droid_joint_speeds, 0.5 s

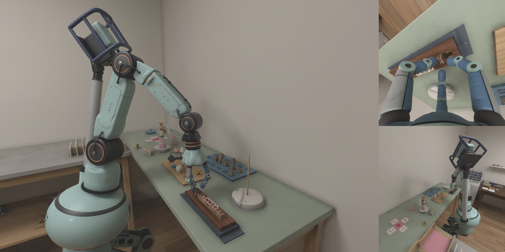R joints 46 5 122 6 40 -80, 257 -292 67, 1 -11 -99, 86 51 -5, 25, tips 0 -21 146, 17 10 147, -18 10 146. Torso joints 135. Base. Camera -83 -887 458, 46 86 -22, 88 -47 -2

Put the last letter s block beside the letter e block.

[-0.39, -0.34, 0.30, 0.36, -0.60, 0.04, 0.81, 0.000, 0.000, 0.000, 0.002, 0.001, 0.000, 0.000, 0.000, 0.000, 0.000, 0.000, 0.000, 0.000]
